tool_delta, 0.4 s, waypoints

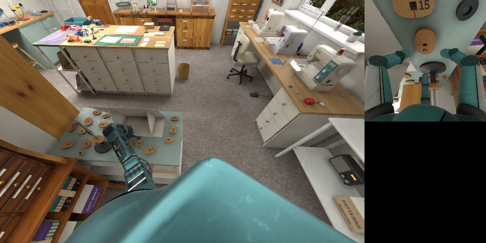R -394 734 391, -40 91 8, -61 -20 -77, 74, tips 0 -45 152, 39 23 152, -39 23 153. Base. Head -54 53. Camera 1581, 0 80 60, 100 0 0

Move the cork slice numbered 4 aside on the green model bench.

R508497543500500500501t500500500i500500500m500500500 B500500500
